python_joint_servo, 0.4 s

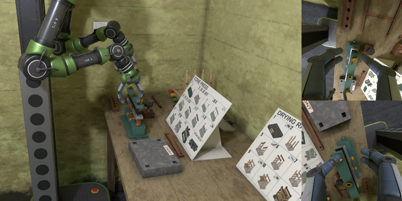R joints -19 -35 135 -21 -66 -148, 306 -189 200, 1 -1 -100, -98 18 -1, 48, tips 0 -35 146, 12 30 147, -12 30 147. L joints -35 -22 139 -25 -84 -145, 330 99 262, 0 0 -100, 100 9 0, 44, tips 0 31 145, 12 -30 147, -12 -30 146. Torso joints 785. Base. Camera 56 -1465 700, 25 90 -36, 97 -25 5
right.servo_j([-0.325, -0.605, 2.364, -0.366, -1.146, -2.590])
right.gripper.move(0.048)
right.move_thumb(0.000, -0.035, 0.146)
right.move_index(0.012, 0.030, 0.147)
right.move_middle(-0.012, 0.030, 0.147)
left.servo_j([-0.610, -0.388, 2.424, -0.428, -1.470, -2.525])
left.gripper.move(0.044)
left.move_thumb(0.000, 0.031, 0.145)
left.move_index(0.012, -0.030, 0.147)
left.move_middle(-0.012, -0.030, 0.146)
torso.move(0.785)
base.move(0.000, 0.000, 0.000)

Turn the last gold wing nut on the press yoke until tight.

right.servo_j([-0.310, -0.608, 2.366, -0.348, -1.139, -2.615])
right.gripper.move(0.031)
right.move_thumb(0.000, -0.019, 0.143)
left.servo_j([-0.612, -0.390, 2.426, -0.430, -1.470, -2.523])
left.move_index(0.012, -0.029, 0.147)
base.move(0.000, 0.000, 0.001)
